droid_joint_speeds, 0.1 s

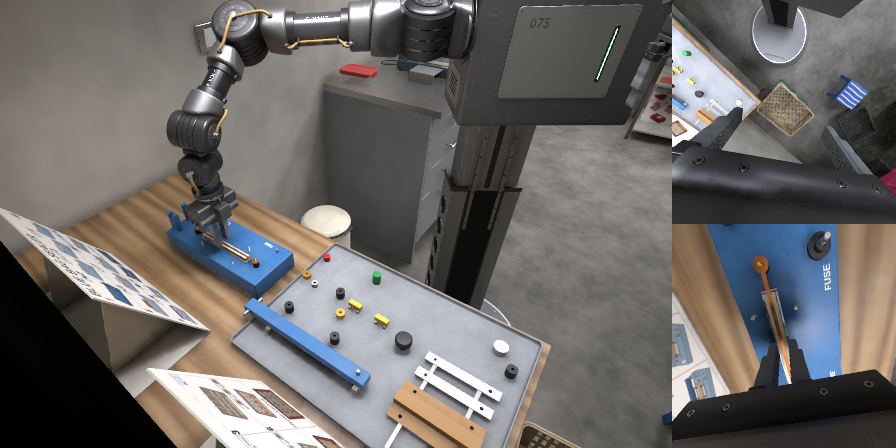R joints 77 96 -116 83 -51 6 21, 219 -729 88, 0 0 -100, -84 55 0, 14. L joints 136 20 -88 140 -64 41 -140, 296 112 466, 0 0 -100, 0 100 0, 110. Torso joints 890. Camera 922 -393 714, -77 -5 -64, -5 100 -2

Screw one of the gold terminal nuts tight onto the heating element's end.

[0.02, 0.09, 0.13, 0.91, -0.06, -0.53, 0.75, 0.73, -0.01, 0.00, -0.01, -0.01, -0.01, 0.00, -0.02, 0.00, 0.000]
